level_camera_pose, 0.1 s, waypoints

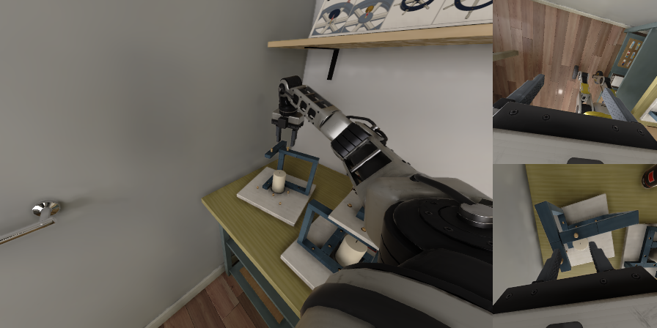R 162 290 619, 8 99 11, 78 1 -63, 53. L -372 229 -57, 0 100 0, 76 0 65, 110. Base. Head -40 33. Camera 1362, 0 55 84, 100 0 0
R540572405508599511578501437053 L407557236500600500576500565110 B500500500 E500500

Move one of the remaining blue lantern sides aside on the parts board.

R558573399514598517575501434053 E497500
